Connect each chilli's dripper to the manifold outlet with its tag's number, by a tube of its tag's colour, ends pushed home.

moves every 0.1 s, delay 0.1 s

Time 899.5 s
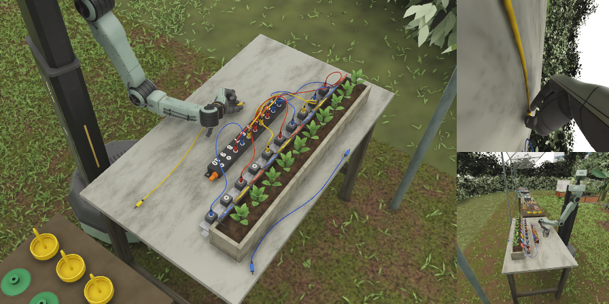C551 R510868611577551539456497590003t520541648i521573649m508553588r487548579e411848608

hold
Rt500494502i499505502m500500502
R500500500t500497500i500502500m500500501
R502501500500498500500t500499500
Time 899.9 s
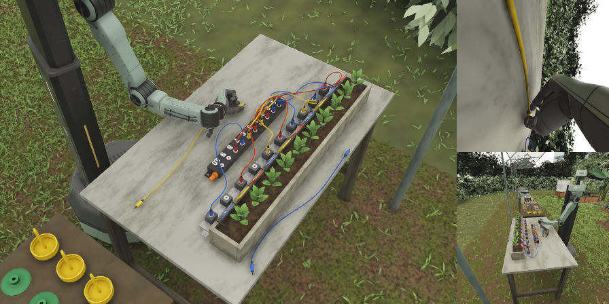C551 R510868611577551539456497590008t520537649i521575651m508553589r487548580e411848608

R503502501500497500500t500504500i500496500
R502503501t500505499i500495499m500500499
R500505501t501508498i501492498m500500497r500500497
Rt502510497i502489497m500499496r500500496
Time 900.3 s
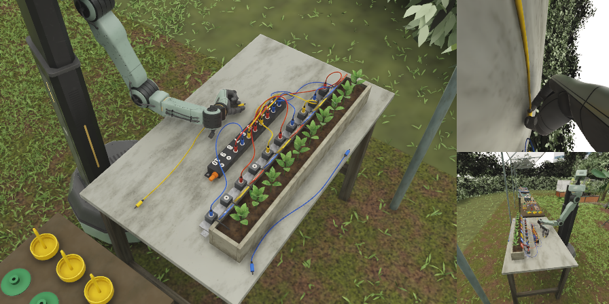C551 R511868611576550541454497589003t519541648i521573651m508553589r487548580e413847608

Rt501509498i502489497m500500496
Ri502489497m500500496r500500497
Rm500500496r500500497
R500503499m500500496r500500497
